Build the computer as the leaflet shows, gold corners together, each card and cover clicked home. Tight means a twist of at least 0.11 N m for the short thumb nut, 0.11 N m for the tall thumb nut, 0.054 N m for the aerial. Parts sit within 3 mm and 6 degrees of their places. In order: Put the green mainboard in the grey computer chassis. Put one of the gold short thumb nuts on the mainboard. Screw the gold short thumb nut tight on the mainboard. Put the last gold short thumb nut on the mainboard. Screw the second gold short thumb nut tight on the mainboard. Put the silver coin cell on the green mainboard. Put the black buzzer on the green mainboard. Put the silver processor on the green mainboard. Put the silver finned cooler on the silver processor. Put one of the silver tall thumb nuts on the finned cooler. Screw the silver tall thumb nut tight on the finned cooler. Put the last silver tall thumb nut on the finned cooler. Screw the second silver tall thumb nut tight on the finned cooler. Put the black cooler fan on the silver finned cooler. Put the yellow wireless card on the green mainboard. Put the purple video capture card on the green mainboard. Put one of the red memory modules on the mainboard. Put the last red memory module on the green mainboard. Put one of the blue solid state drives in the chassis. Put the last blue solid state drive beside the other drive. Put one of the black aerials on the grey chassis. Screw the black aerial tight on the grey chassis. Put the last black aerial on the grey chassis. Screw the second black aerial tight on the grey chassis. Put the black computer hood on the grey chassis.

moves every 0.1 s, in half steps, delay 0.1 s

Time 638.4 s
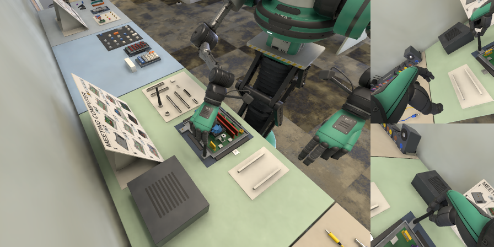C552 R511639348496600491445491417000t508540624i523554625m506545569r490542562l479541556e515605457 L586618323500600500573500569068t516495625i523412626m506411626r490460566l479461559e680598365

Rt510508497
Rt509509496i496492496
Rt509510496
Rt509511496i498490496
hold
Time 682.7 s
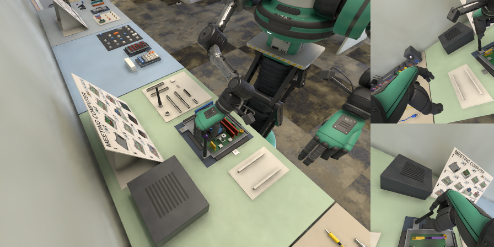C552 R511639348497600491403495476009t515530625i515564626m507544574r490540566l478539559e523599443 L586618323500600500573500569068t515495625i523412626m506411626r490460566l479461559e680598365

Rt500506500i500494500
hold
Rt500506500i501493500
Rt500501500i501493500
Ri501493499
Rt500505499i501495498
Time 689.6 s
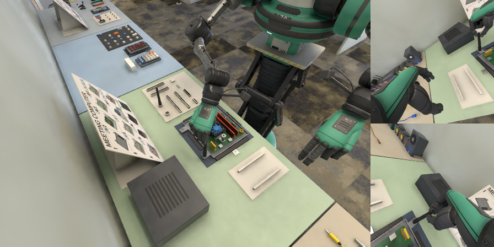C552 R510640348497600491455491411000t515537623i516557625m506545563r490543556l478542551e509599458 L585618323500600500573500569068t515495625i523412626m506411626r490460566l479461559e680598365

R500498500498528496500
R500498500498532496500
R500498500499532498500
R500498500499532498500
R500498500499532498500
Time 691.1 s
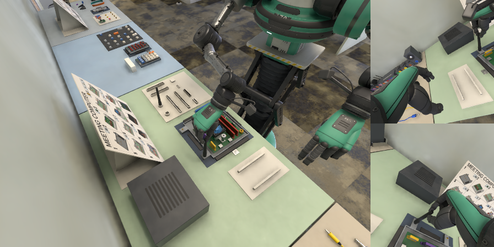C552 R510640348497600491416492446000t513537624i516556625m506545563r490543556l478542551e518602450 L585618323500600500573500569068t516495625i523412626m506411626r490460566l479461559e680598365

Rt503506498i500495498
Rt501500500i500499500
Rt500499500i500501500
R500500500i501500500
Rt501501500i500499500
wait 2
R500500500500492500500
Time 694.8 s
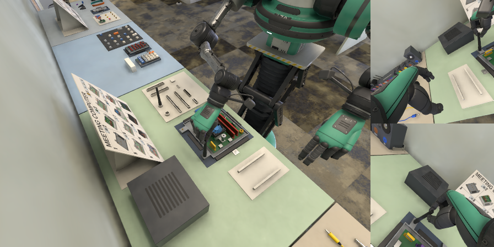C552 R511640348497600491430491429000t514538624i516557625m507545563r490543556l478541551e515602454 L586618323500600500573500569068t516495625i523412626m506411626r490460566l479461559e680598365

R500500500499518498500
R502498499499522498500t502510497i501491497l500500499
R500498500499522498500t502506498i501495498
R500500500499520498500i501495499m500500501r500500501l500500501
R500500500499520498500t503505499i501496499m500500502
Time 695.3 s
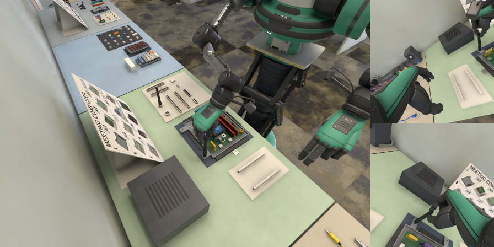C552 R511640348497600491419492442000t513537624i516557625m507545563r490543556l478541551e518603452 L586618323500600500573500569068t516495625i523412626m506411626r490460566l479461559e680598365

R500498500500520500500r500500502
R499498498500522500500m500500502l501499501
R499500498499522498500
R502500499499520498500t503507498
R500500500499520498500t504508497i500495498
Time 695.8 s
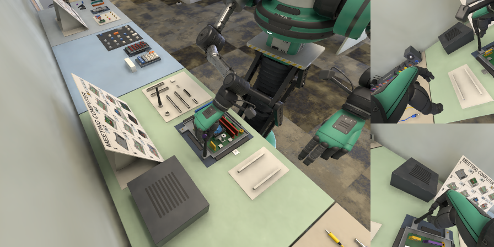C552 R511640348497600491409493459000t513537624i517557625m507545565r490542558l479541553e521603448 L586618323500600500573500569068t515495625i523412626m506411626r490460566l479461559e680598365

R499500498499518498500t504509497i500493498m500500499r500500499l500501499
R500498500500512500500t505510497i501492497m500500498r500500498
R500498500500508500500t505512496i502491497
R500498500500506500500t505513496i502490496m500500498r500501499
R500498500499506498500t505509497i501494498l500500499
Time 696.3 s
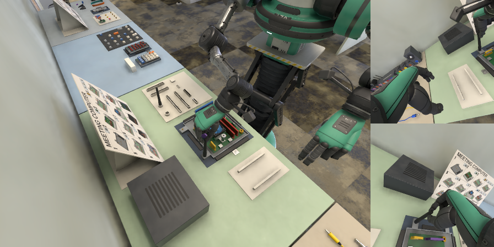C552 R511640348497600491405494470000t513538624i517556625m507545564r490542557l478541552e524602445 L586618323500600500573500569068t515495625i523412626m506411626r490460566l479461559e680598365

R499498498500506500500t505510497i501493498
R500498500500508500500t505511496i501492497
R500498500500508500500t505513496i501490497
R500498500499506498500
R500498500499506498500t505508498i500494498r499500499
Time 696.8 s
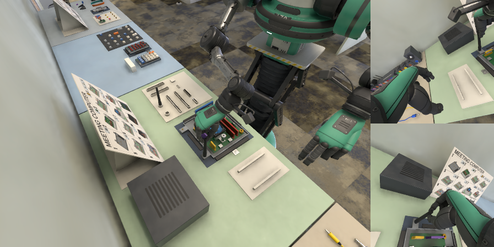C552 R511640348497600491403495476000t513538624i516556625m507545563r490543556l478541551e525602444 L586618323500600500573500569068t516495625i523412626m506411626r490460566l479461559e680598365

R500498500500508500500t506510497i501493497
R500498500500508500500t505506499i500497499
R500498500500506500500m500500501r500500501l501500501
R500498500500506500500t504508498i500496499
R500498500500508500500t504509497i501494498
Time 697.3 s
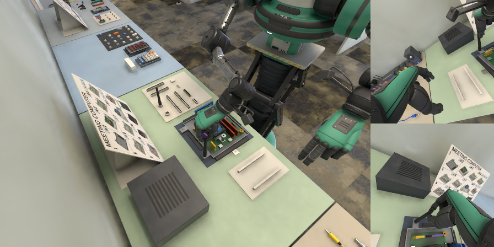C552 R511640349497600491402495482000t514538624i516557625m507545563r490543556l478541551e526602443 L586618323500600500573500569068t515495625i523412626m506411626r490460566l479461559e680598365

R499500498499508498500t504510496i501493497
R500498500499506498500t504511496i501492497r500500499
R501498502500506500500t504512496i501491497m500500499l500500499
R500498500500506500500
Rt504508497i501495498
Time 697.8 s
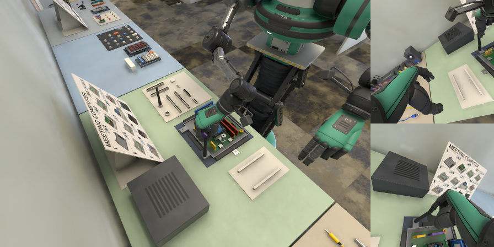C552 R511640349497600491401496488000t514539624i516556625m507545563r490543556l478541551e528601442 L585618323500600500573500569068t515495625i523412626m506411626r490460566l479461559e680598365

Rt504506498i501496499
Rt504508497i501495498
Rt504509497i501494498
Rt502505499i500497499e531524501
R502498499t499500500i500501500e566544500
Rt500499500e581542498
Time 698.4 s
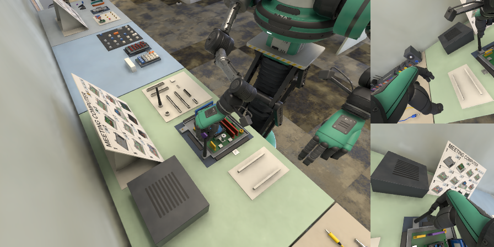C552 R511640349497600491401496489000t514537624i516556625m507545563r490543556l478541551e530603441 L585618323500600500573500569068t516495625i523412626m506411626r490460566l479461559e680598365

hold
hold
hold
hold
R500486500t501499500i500501500e489496501
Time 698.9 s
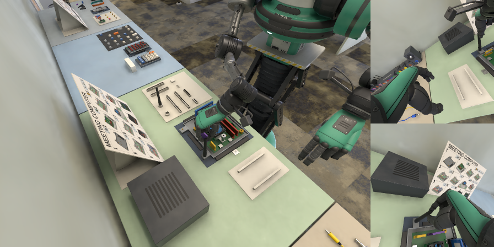C552 R511640349497600491401496489000t514536624i516558625m507545563r490543556l478541551e540608441 L585618323500600500573500569068t516495625i523412626m506411626r490460566l479461559e680598365

R500474500e478488499
R500470500e477486497
R500472500e482486499
R501484502t500499500m500500502r500499502l500499501
Rt500498500m500499507r500500504l501498505
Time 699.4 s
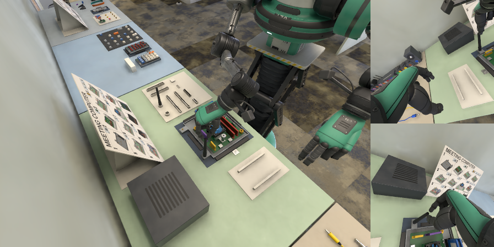C552 R511634349497600491401496489001t514535624i516559625m507545563r490543556l478541551e536606440 L586618323500600500573500569068t516495625i523412626m506411626r490460566l479461559e680598365

Ri499501500m499499505r500499504l500499504
R500500500m499498505r500497504l500499503
Rt501499500i499501500m499500503r500500502l500500502
Rt501495502i500507502m500500507r500500501
Rt500481503i499521503m499502521r500501501
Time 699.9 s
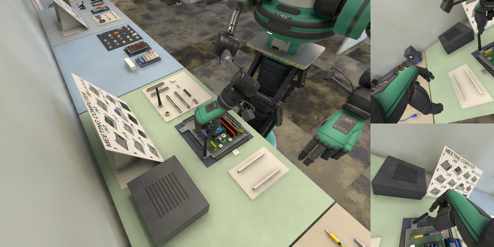C552 R511634349497600491401496489003t515533624i516560625m506543570r490541562l478539556e536605440 L586618323500600500573500569068t515495625i523412626m506411626r490460566l479461559e680598365

Rt500467501i504535501m498521544r500500502l501500501
Rt500462498i507536498m498554548l501500502
Rt501472496i507524496m500555531r500500502
Ri505512497m502542509r500500502l500500502
Rm502519500
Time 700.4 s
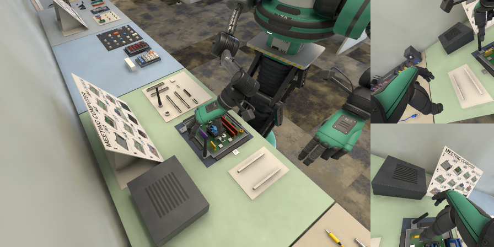C552 R511634349497600491401496489092t515491624i522603625m505594626r490541564l479540558e536605440 L586618323500600500573500569068t515495625i523412626m506411626r490460566l479461559e680598365

Rr500499501
Rr500499501
hold
Rt500506501i500495501m500498500
R498498501497496497500t500512501i500489501m500493500
R498498501491490495500t499516501i500485501m500488500e482510519
R498500501489486494500t499514500i500487500m500488500
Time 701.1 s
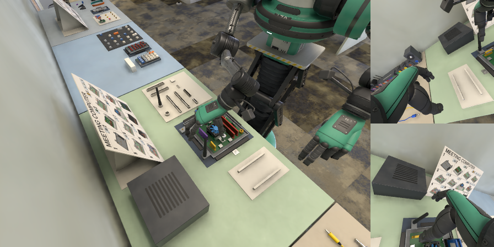C552 R511633349498599490401497488093t516494624i524600625m506604625r490540566l478539559e536606441 L586618323500600500573500569068t515495625i523412626m506411626r490460566l479461559e680598365

R497500503490486493500t500513500i500488500m500488500e474510525
R497502503490486493500t500514500i500488500m500488500
R498500501490488493500t500515500i500488500m500488500e474508525
R498500501490488492500t500512500i500488500m500488500
R498498501490486492500t500509500i500488500m500488500e474504525
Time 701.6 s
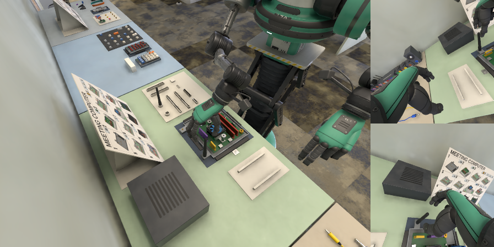C552 R511634349505598481403500476050t515517624i524579625m506584625r490540566l478539559e530609447 L586618323500600500573500569068t515495625i523412626m506411626r490460566l479461559e680598365

R498500501490486492500t500508500i500489500m500488500
R496498502489486494500t500502500i500495500m500489500
R499502503490488492500t500502500i500497500m500495500
R498500501490488492500t500499500m500500499
R498500501490486493500t500505499i500496499m500499499r500500499e485506525
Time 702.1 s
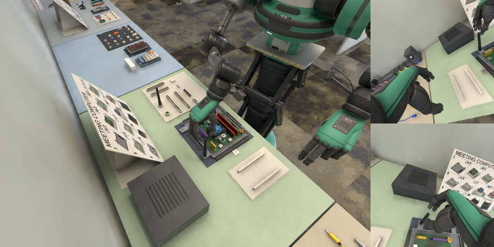C552 R511633349514595473407504465025t515526624i524566625m506567625r490540566l478539559e525611453 L585618323500600500573500569068t516495625i523412626m506411626r490460566l479461559e680598365

R498500501489486494500t500502500i500499500m500498500r500500501
R496502502490486493500t500503499i500498499m500498500r500500499e479500525
R498500501490488492500t500499500i500501500m500500501r500500501e476496524
R496500502490488492500t500501500i499500500m501500500
R498502501490486492500t500505499i500498500m500498499r500500499l501500499
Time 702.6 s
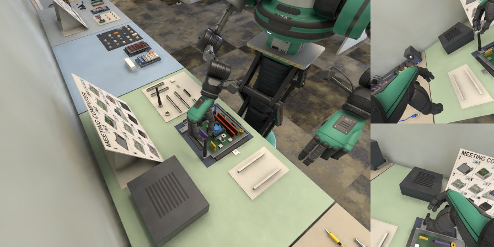C552 R510633348524591467412506453020t515529624i524563625m506566625r490540566l478539559e521611459 L586618323500600500573500569068t516495625i523412626m506411626r490460566l479461559e680598365

R498502501490486493500t501509498i500496499m500496498r500500497l501500497
R498500501489488494500t500498501i501502501m500499501r500499500l500500501
R498498501488488492500i500503501m500501501r500500501
R498500501490486492500l500500502
R498502501490486493500t500498500i500501500
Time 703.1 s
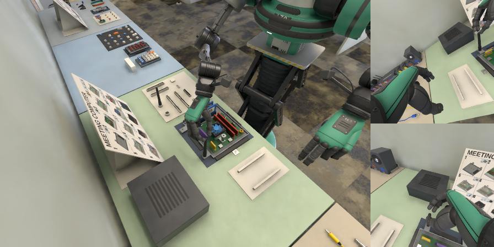C552 R510633348534586461418506443018t515531624i524564625m506564625r490540565l478539559e519613465 L586618323500600500573500569068t515495625i523412626m506411626r490460566l479461559e680598365

R498502501490486493500e503508512
R498500501490488492500
R497500499490488492500
R497502499489486494500
R496502502489486494500
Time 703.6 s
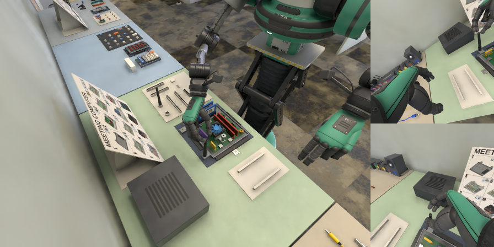C552 R510634348544580459426506433021t515529624i524565625m506565625r490540566l479539559e519614468 L586618323500600500573500569068t516495625i523412626m506411626r490460566l479461559e680598365

R498500501490488493500
R498500501490488492500
R497500499490486492500
R497502499490486493500
R497500499490488493500
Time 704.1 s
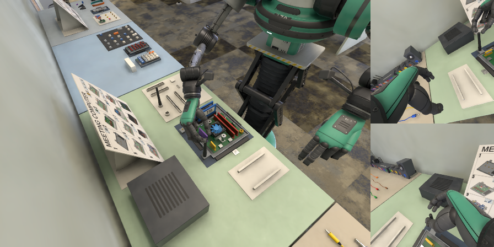C552 R510634348554572457436503424021t515529624i524565625m506565625r490540566l479539559e518614470 L586618323500600500573500569068t516495625i523412626m506411626r490460566l479461559e680598365

R498500501490488492500
R498502501490486492500
R497502499489486494500
R497506499492492497500
R500512500
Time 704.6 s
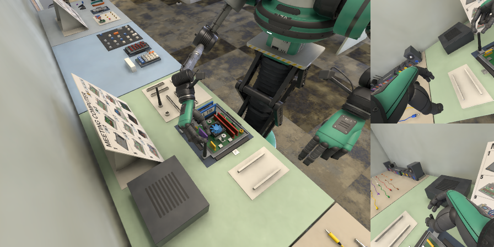C552 R510634348563565458445499416021t515529624i524565625m506565625r490540566l479539559e517614469 L586618323500600500573500569068t516495625i523412626m506411626r490460566l479461559e680598365

R503518501
R501520502
R500520500
R500518500
R500512500
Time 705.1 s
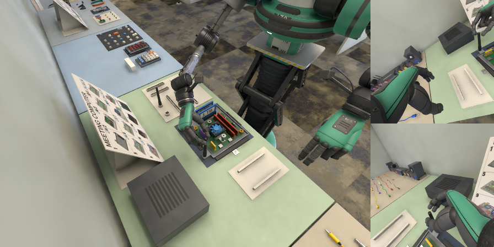C552 R510638348564564458446498416021t515529624i524565625m506565625r490540566l479539559e518615469 L586618323500600500573500569068t516495625i523412626m506411626r490460566l479461559e680598365

hold
hold
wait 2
R501494502
R500492504497502499500
R500494504
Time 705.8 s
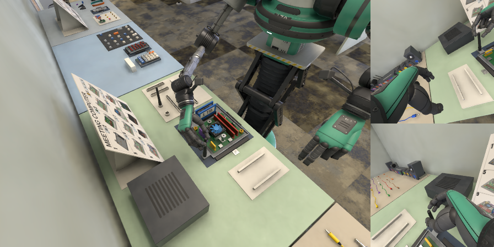C552 R510639348564564458446498416021t515529624i524565625m506565625r490540566l479539559e519615469 L586618323500600500573500569068t515495625i523412626m506411626r490460566l479461559e680598365

hold
hold
R500498500t500502500i500497500m500498500
Rt500505500i500495500m500495500
Ri500494500
Rt500504500i500494500m500495500
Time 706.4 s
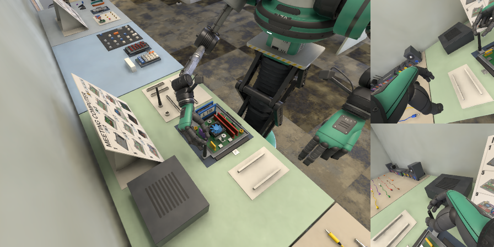C552 R510638348564563457445498416017t515531624i524562626m506563625r490540566l479539559e519615470 L586618323500600500573500569068t515495625i523412626m506411626r490460566l479461559e680598365

Rt500504500i500494500m500495500
Ri500498500m500495500
Rt500504500m500495500
Rt500504500m500500499
Rt501513496i498490497m500494497r500500499l500500499
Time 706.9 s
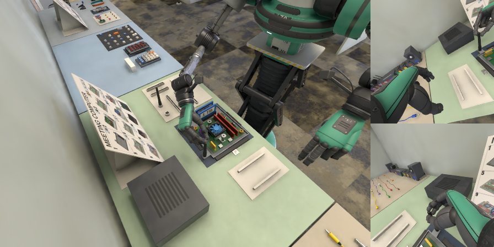C552 R510638348564563456445498416006t515536625i524558626m506556626r490540566l479539559e519615470 L585618323500600500573500569068t516495625i523412626m506411626r490460566l479461559e680598365

Rt503526488i497483493m499487492r500500497l500500497
Rt504531483i496480491m499483491l501500497
Rt504531483r500500497
Rt505532483i493481491m500482490r500500497l501501498
Rt508535481i492486494m504480489l500500498
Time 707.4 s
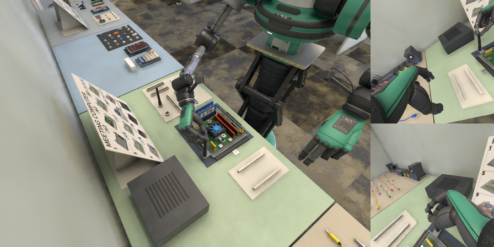C552 R510638348564563456446497416000t513540623i527550623m500556625r490540562l479540556e519615470 L586618323500600500573500569068t515495625i523412626m506411626r490460566l479461559e680598365

Rm503478487r500500497l500500498
Rt509533482i494483492m499478488l500500498
Rt511534481m499477487r500501497l500501498
hold
Rm499477487r500501498l500501498
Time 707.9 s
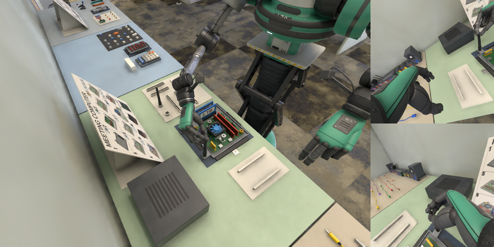C552 R510638348564563456446497416000t512540623i526550624m505557625r490541558l479541553e519615470 L586618323500600500573500569068t516495625i523412626m506411626r490460566l479461559e680598365

hold
hold
R499506503502512499500t511534481r499501499l500501499
R500504504502526499500
R500504504502532499500
R500504504500532500500
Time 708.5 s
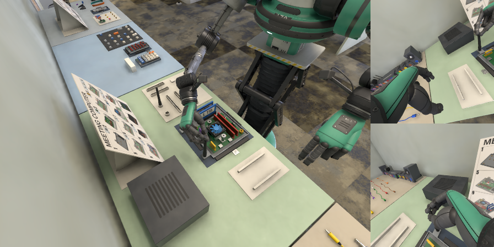C552 R510638349559564450437497423000t513540623i527549624m506557625r490542556l478542551e520617473 L586618323500600500573500569068t515495625i523412626m506411626r490460566l479461559e680598365

R500504504500530500500t511534480i492485492m498476486r500501499
R500504504500532500500
R499504503502532499500e532520507
R500504504502532499500t513533481m498475485e525514506
R499506503502532499500e524514504
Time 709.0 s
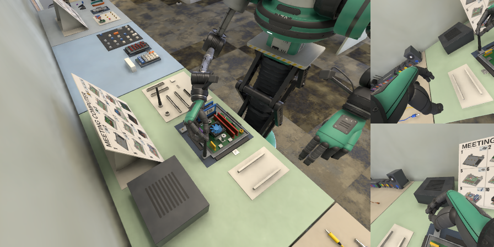C552 R511638349543564436418497442000t511541622i525549624m506558626r490543556l478542551e528623476 L586618323500600500573500569068t515495625i523412626m506411626r490460566l479461559e680598365

R499506503499532498500e527514501
R497506503499532498500t516533481m498473483e528512498
R497504503502530499500e524508495
R497504503502520499500
R496504502500510500500
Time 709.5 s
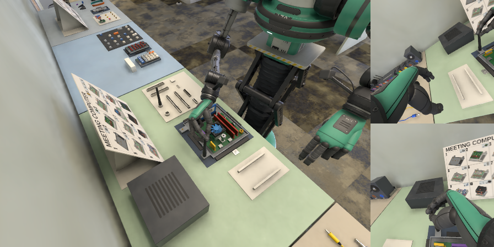C552 R511638349525564427406497465000t510542622i525548624m506559627r490543556l478542551e535626476 L586618323500600500573500569068t515495625i523412626m506411626r490460566l479461559e680598365

Rt517533481m498472482
hold
hold
Rt518533481i495488493m498472481
hold
Rt519533480m498471480
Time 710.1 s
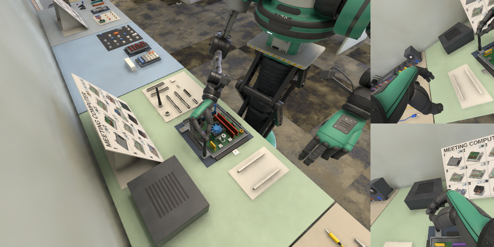C552 R511638348523563426406497467000t510542622i523548623m506559627r490543556l478542551e536626475 L586618323500600500573500569068t516495625i523412626m506411626r490460566l479461559e680598365

R493508503502504499500i498491496
R495508504502512499500e501500497
R495508504502524499500e504500494
R497506503502530499500i497491495m498470479e508500490
R497506503502528499500e509500487
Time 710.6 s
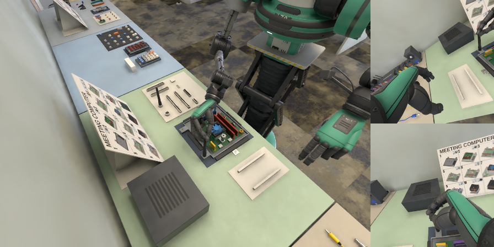C552 R511638349516564424403497477000t510543622i523546623m506559627r490543556l478542551e536626475 L586618323500600500573500569068t515495625i523412626m506411626r490460566l479461559e680598365

R497506503502518499500
Ri499495498m498469478
R494508505502504499500
hold
Rt521532481m498468477
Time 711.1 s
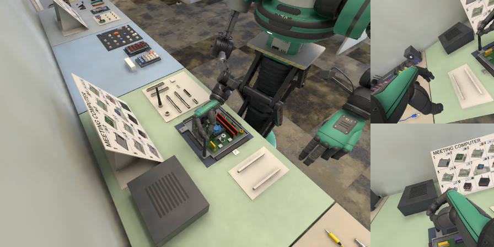C552 R511637348508564423401497487000t509543621i522545622m506559627r490543556l478542551e538626472 L586618323500600500573500569068t516495625i523412626m506411626r490460566l479461559e680598365

hold
hold
R498500501500500500500
hold
hold
hold
R500500500500500500500
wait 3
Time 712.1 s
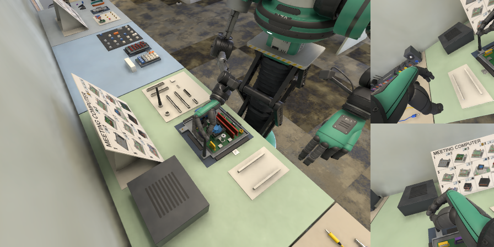C552 R512638348508564423401496487000t509543621i522545623m506559627r490543556l478542551e538626472 L586618323500600500573500569068t516495625i523412626m506411626r490460566l479461559e680598365

Rt515523489i499497498m499476485
Rt505507498i500499500m500492497
Rt500499500i500501500m500501500
Rt500499500i500502500m500501500
Rt501498500i500503500m500501499
Rt502498500i500504501m500501499
R498500501t503493501i501512502m500504499r500499502l500499501
Rt505488502i502520503m500506498r500499504l500499503
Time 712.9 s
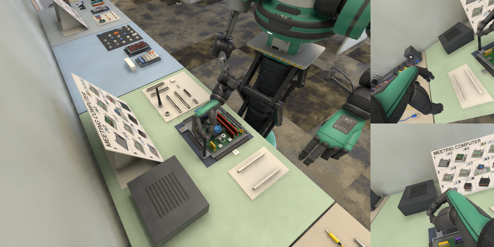C552 R512637348508564423401496487000t508540622i522545622m506563627r490543556l478542551e538626472 L586618323500600500573500569068t516495625i523412626m506411626r490460566l479461559e680598365

Rt505490502i502524503m500504498r500498507l500499504
Ri502524504m501500499l501498506
Rt502498501i501511502m501497500
Ri500498501r500500502l500500502
Ri500493500r500500502l500500502
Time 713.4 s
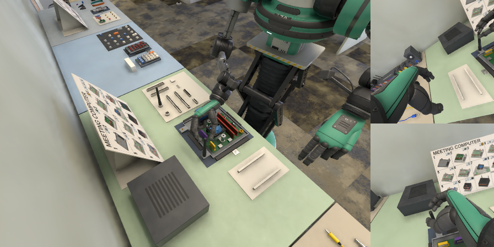C552 R511638348508564423401497487025t514529624i524573625m507566625r490540563l478540557e538626472 L585618323500600500573500569068t516495625i523412626m506411626r490460566l479461559e680598365

Ri500493499r500500502
Rr500500502l501499502
R498500501500498500500
R494504501502486499500e468492512
R490508502501474497500
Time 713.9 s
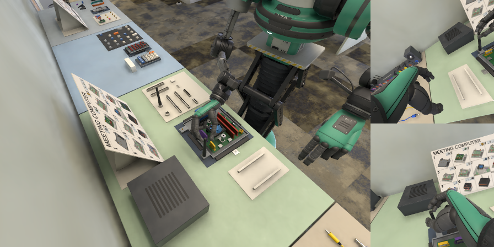C552 R511638348508564423401496487021t514529624i524565625m507565625r490540566l479539559e538626473 L586618323500600500573500569068t515495625i523412626m506411626r490460566l479461559e680598365

R488506503499468498500
R492502502500466500500
R494500501500464500500
R496500500500464500500e437464516
R496500500502466499500
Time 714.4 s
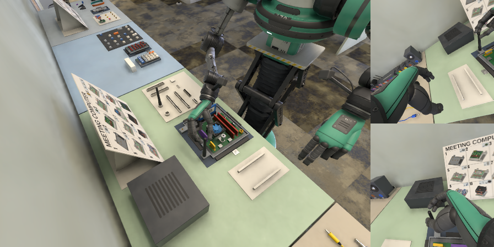C552 R510639349529564429408497460021t514529624i524565625m507565625r490540566l479539560e525622478 L585618323500600500573500569068t516495625i523412626m506411626r490460566l479461559e680598365

R496500500502466499500
R496502500499466498500
R495502498499466498500
R495500498502466499500
R493500499502466499500
